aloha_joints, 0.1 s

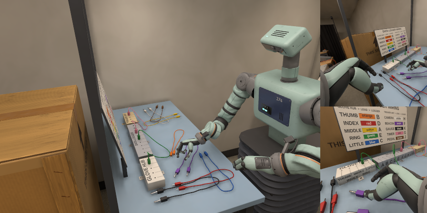R joints 23 19 -35 116 8 -92 140, 514 -90 884, 58 49 -64, 65 -76 1, 16, tips 13 19 105, 13 60 105, 6 37 62. L joints 30 102 -29 124 133 -24 14, 439 243 1057, 1 -64 -77, -95 25 -21, 14, tips 13 -20 104, 13 -58 105, 5 -36 62. Torso joints 248. Base. Camera 837 708 1535, -25 -88 -40, -96 29 -5
[0.520, 1.773, -0.499, 2.163, 2.326, -0.415, 0.247, 0.18, 0.013, -0.020, 0.104, 0.013, -0.058, 0.105, 0.005, -0.036, 0.062, 0.403, 0.329, -0.614, 2.024, 0.137, -1.608, 2.450, 0.20, 0.013, 0.019, 0.105, 0.013, 0.060, 0.105, 0.006, 0.037, 0.062, 0.248, 0.000, 0.000, 0.000]

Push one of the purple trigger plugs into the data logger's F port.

[0.520, 1.773, -0.499, 2.163, 2.326, -0.415, 0.247, 0.18, 0.013, -0.020, 0.104, 0.013, -0.058, 0.105, 0.005, -0.036, 0.062, 0.406, 0.328, -0.617, 2.014, 0.133, -1.601, 2.451, 0.20, 0.012, 0.020, 0.105, 0.013, 0.060, 0.105, 0.005, 0.037, 0.062, 0.248, 0.000, 0.000, 0.000]
